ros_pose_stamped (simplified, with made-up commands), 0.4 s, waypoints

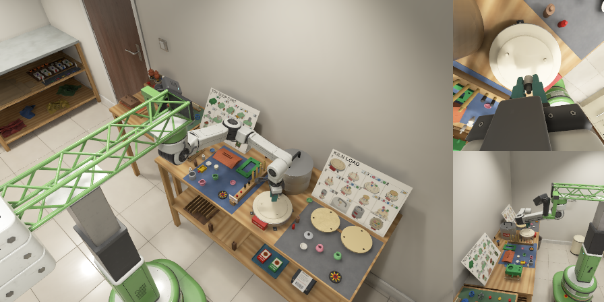R 646 -333 947, 0 1 -100, -66 -75 -1, 19. Base. Camera -230 -868 2305, 51 50 -71, 67 -74 -4
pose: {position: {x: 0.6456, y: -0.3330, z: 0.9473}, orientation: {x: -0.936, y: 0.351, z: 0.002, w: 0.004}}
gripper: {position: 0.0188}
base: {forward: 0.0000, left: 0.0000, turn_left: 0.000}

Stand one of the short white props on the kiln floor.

pose: {position: {x: 0.6245, y: -0.3797, z: 0.9170}, orientation: {x: -0.926, y: 0.378, z: 0.001, w: -0.001}}
gripper: {position: 0.0110}
base: {forward: 0.0002, left: -0.0002, turn_left: 0.000}
